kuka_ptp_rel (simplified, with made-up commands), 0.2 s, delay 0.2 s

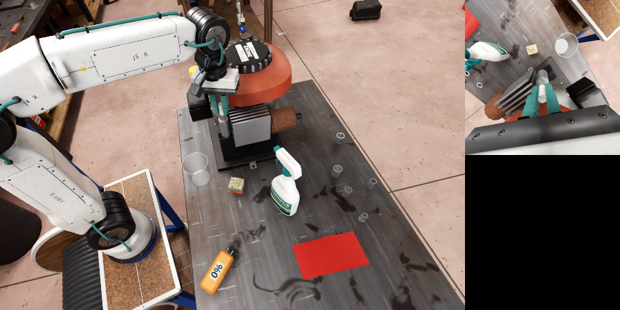R joints -10 -5 104 0 81 -43, 666 47 320, 0 0 -100, -80 60 0, 14. Camera 535 -453 795, 16 57 -81, 91 -40 -11

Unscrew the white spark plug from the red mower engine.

PTP_REL {A1 -0.05, A2 -0.15, A3 0.10, A4 -0.05, A5 0.00, A6 -23.59}
GRIP(10.0)
